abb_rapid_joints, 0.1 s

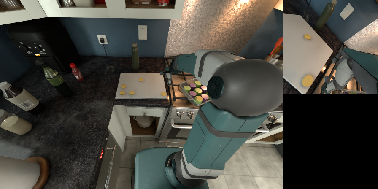R joints 2 8 114 24 -5, 567 -5 1035, -5 -5 -100, 100 3 -5, 32, tips 15 14 108, 16 79 109, 6 44 74. Torso joints 592. Base. Head 0 50. Camera 17 173 1539, 64 0 -77, 0 -100 0
MoveAbsJ [2.0,8.2,113.9,23.9,-5.0], vmax, fine, tool0;
g_MoveTo 32.1;
Set_thumb [15.3,14.2,108.1];
Set_index [15.6,79.0,108.8];
Set_middle [6.4,43.5,74.1];
Set_torso [591.6];
Set_base [0.0,0.0,0.0];
Set_head [0.1,50.0];

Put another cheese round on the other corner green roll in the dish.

MoveAbsJ [-3.2,13.2,108.7,23.1,-3.5], vmax, fine, tool0;
Set_index [15.2,79.0,108.7];
Set_middle [6.4,43.5,74.3];
